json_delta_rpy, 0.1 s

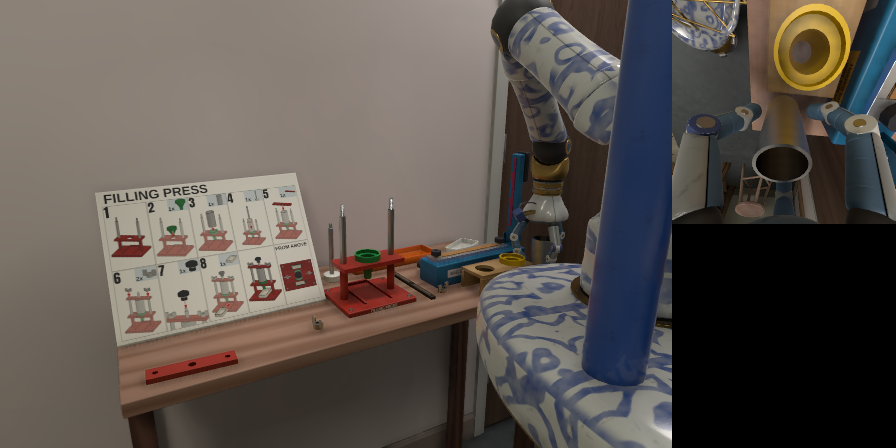R 498 -180 767, 0 0 -100, 98 -18 0, 59, tips 0 -37 147, 32 19 146, -33 19 147. Base. Camera -376 473 1137, 94 -19 -27, -21 -98 -3

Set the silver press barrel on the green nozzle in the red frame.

{"arm": {"position": {"x": -0.1, "y": -0.1, "z": -0.6}, "grip": 0.42}}
